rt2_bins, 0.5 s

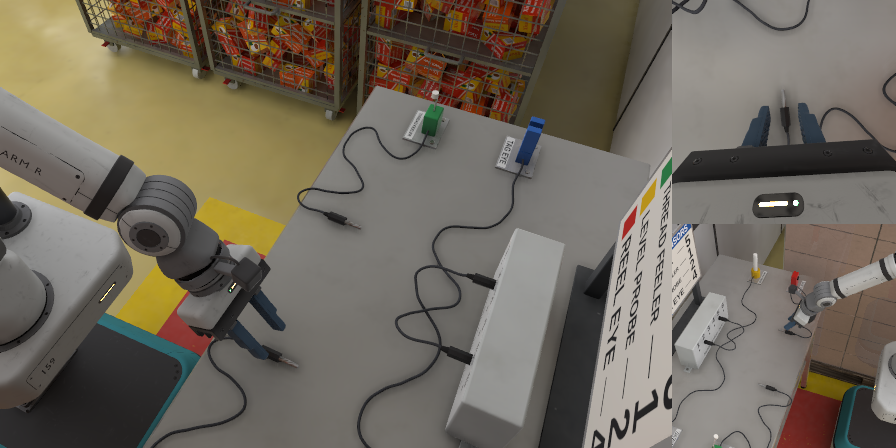R 552 72 65, 51 -3 -86, -6 -100 0, 34. Base. Camera 755 -172 709, -24 56 -80, 92 40 0

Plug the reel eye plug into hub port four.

0 125 126 121 128 129 128 175 128 128 128
